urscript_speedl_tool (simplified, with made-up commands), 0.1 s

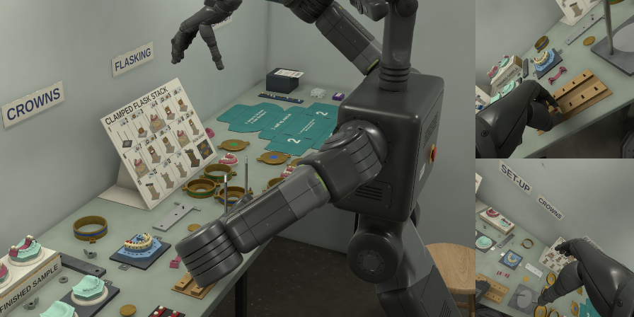R -94 434 1429, 0 100 0, -90 0 45, 96, tips 15 -12 123, 21 106 124, 4 106 125, -13 107 122, -28 104 102. L -66 917 1289, -1 100 0, 89 1 -45, 3, tips 15 -33 124, 16 -59 126, 6 -44 72, -10 -40 64, -21 -40 58. Base. Camera 944, 0 43 90, 100 0 0

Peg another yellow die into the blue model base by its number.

right: speedl(in_tool([0.000, 0.000, 0.000, 0.00, 0.00, 0.00]), a=5)
right: rq_move(0)
right: set_thumb([0.000, 0.000, 0.000])
right: set_index([0.000, 0.000, 0.000])
right: set_middle([0.000, 0.000, 0.000])
right: set_ring([0.000, 0.000, 0.000])
right: set_little([0.000, 0.000, 0.000])
left: speedl(in_tool([0.000, 0.000, 0.000, 0.00, 0.00, 0.00]), a=5)
left: rq_move(255)
left: set_thumb([0.000, -0.012, -0.002])
left: set_index([0.000, 0.012, 0.000])
left: set_middle([0.000, -0.001, -0.012])
left: set_ring([0.000, 0.000, -0.016])
left: set_little([0.000, 0.000, 0.000])
set_base([0.000, 0.000, 0.00])
